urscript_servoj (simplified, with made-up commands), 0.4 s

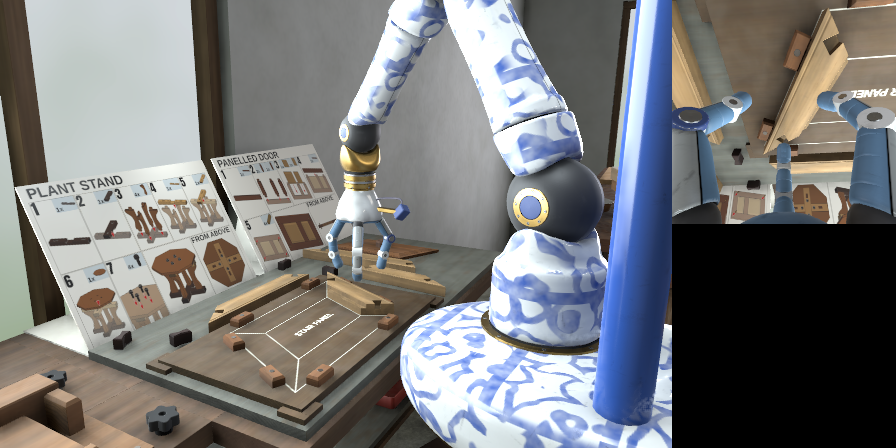R joints 14 23 -5 118 3 38 -82, 439 -123 891, 1 0 -100, 48 88 0, 77, tips 0 -47 147, 41 24 147, -40 23 147. Torso joints 515. Base. Camera -128 702 1209, 59 -78 -23, -80 -60 -1
servoj([0.2431, 0.4023, -0.0832, 2.0636, 0.0542, 0.6680, -1.4327])
rq_move(116)
set_thumb([0.000, -0.047, 0.147])
set_index([0.041, 0.024, 0.147])
set_middle([-0.040, 0.023, 0.147])
set_torso([0.515])
set_base([0.000, 0.000, 0.0000])

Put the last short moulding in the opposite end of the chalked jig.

servoj([0.4006, 0.5224, -0.1713, 1.8917, 0.1296, 0.7372, -1.3652])
